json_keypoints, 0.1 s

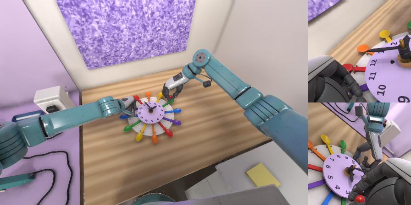R 542 -160 94, 0 4 -100, 5 100 4, 0, tips 15 40 124, 24 54 125, 6 56 125. L 548 27 5, -1 -23 -97, -96 27 -6, 0, tips 18 -38 106, 19 -56 107, 7 -44 74. Base. Head -9 51. Camera 133 -12 579, 62 -10 -78, -15 -99 0
{"right": {"points": [542.2, -164.3, 214.1, 541.8, -169.7, 93.8, 542.8, -149.7, 94.6], "thumb": [15.3, 40.2, 123.7], "index": [23.9, 54.5, 124.9], "middle": [5.7, 55.9, 124.5]}, "left": {"points": [548.8, 54.6, 122.3, 538.6, 30.2, 4.8, 557.8, 24.8, 6.0], "thumb": [17.6, -37.8, 105.6], "index": [18.7, -55.6, 107.1], "middle": [6.6, -43.8, 74.4]}, "base": [0.0, 0.0, 0.000], "head": [-0.155, 0.889]}

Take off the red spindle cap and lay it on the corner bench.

{"right": {"points": [557.8, -226.4, 201.1, 556.1, -231.6, 80.8, 561.9, -212.5, 81.6], "thumb": [16.3, 54.2, 118.7], "index": [22.4, 46.9, 122.3], "middle": [5.8, 49.9, 122.5]}, "left": {"points": [547.2, 55.5, 105.2, 529.8, 34.1, -12.7, 560.1, 25.6, -11.4], "thumb": [16.7, -30.1, 109.5], "index": [15.7, -69.6, 115.1], "middle": [6.4, -44.1, 74.2]}, "base": [0.0, 0.1, 0.000]}
